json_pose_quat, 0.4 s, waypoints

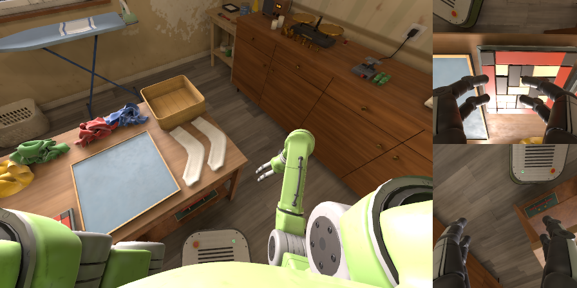R 359 -285 71, 0 0 -100, 0 100 0, 126, tips 18 -74 147, 18 74 147, -18 74 147, -18 -74 147. L 144 575 71, 12 7 -99, -47 88 0, 51, tips 18 33 134, 18 -33 135, -18 -33 135, -18 34 135. Base. Camera 101 -4 743, 55 -4 -84, -8 -100 0
{"right": {"position": [0.359, -0.285, 0.071], "rotation": [0.001, 0.000, -1.000, 0.000], "gripper": 0.126, "thumb": [0.018, -0.074, 0.147], "index": [0.018, 0.074, 0.147], "middle": [-0.018, 0.074, 0.147], "ring": [-0.018, -0.074, 0.147]}, "left": {"position": [0.144, 0.575, 0.071], "rotation": [0.067, -0.243, 0.967, 0.018], "gripper": 0.051, "thumb": [0.018, 0.033, 0.134], "index": [0.018, -0.033, 0.135], "middle": [-0.018, -0.033, 0.135], "ring": [-0.018, 0.034, 0.135]}, "base": [0.000, 0.000, 0.000]}

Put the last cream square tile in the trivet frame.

{"right": {"rotation": [0.000, 0.000, -1.000, 0.001]}, "left": {"position": [0.119, 0.593, 0.116], "rotation": [0.067, -0.243, 0.968, 0.017], "gripper": 0.103, "thumb": [0.018, 0.062, 0.146], "index": [0.018, -0.062, 0.147], "middle": [-0.018, -0.062, 0.146], "ring": [-0.018, 0.063, 0.146]}}
